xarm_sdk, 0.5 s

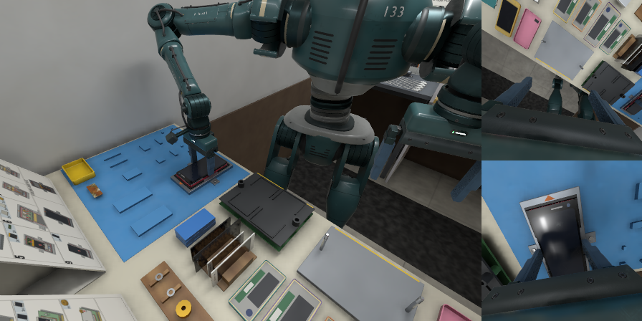R 261 -340 36, 0 0 -100, -35 -94 0, 75. L 386 157 272, 0 0 -100, 0 -100 0, 110. Base. Camera 763 -2 532, -73 -29 -62, -40 92 3
right.set_servo_cartesian([260.7, -340.5, 35.5, 179.9, -0.2, -20.2])
right.set_gripper_position(583)
left.set_servo_cartesian([385.8, 157.5, 272.0, 180.0, 0.0, 0.0])
left.set_gripper_position(850)
base.move(0.0, 0.0, 0.0)

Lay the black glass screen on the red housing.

right.set_servo_cartesian([261.6, -340.5, 32.7, 179.9, -0.2, -20.2])
right.set_gripper_position(555)
